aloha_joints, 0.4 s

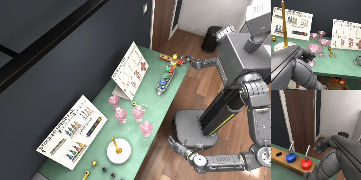R joints -48 6 4 125 -52 -73 145, 205 -401 87, 55 -36 -75, -44 -89 10, 54, tips 13 6 104, 20 73 105, 5 72 105, -8 33 56, -18 33 50. L joints -18 63 5 93 124 -55 -20, 404 352 202, -15 -76 -64, -98 19 0, 81, tips 13 11 103, 17 -89 104, 3 -90 105, -10 -90 102, -24 -88 86. Torso joints 881. Base. Camera 642 634 1205, 2 -54 -84, -100 1 -3
[-0.321, 1.094, 0.094, 1.619, 2.165, -0.961, -0.354, 1.00, 0.013, 0.011, 0.103, 0.017, -0.089, 0.104, 0.003, -0.090, 0.105, -0.010, -0.090, 0.102, -0.024, -0.088, 0.086, -0.832, 0.105, 0.073, 2.175, -0.910, -1.275, 2.538, 0.67, 0.013, 0.006, 0.104, 0.020, 0.073, 0.105, 0.005, 0.072, 0.105, -0.008, 0.033, 0.056, -0.018, 0.033, 0.050, 0.881, 0.000, 0.000, 0.000]

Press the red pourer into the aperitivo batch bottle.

[-0.320, 1.093, 0.092, 1.618, 2.164, -0.961, -0.355, 1.00, 0.013, 0.010, 0.103, 0.017, -0.089, 0.104, 0.004, -0.089, 0.105, -0.010, -0.090, 0.102, -0.024, -0.087, 0.086, -0.779, 0.069, 0.126, 2.133, -0.880, -1.316, 2.519, 0.67, 0.013, 0.006, 0.104, 0.021, 0.073, 0.105, 0.005, 0.073, 0.106, -0.008, 0.034, 0.056, -0.018, 0.033, 0.050, 0.881, 0.000, 0.000, 0.000]
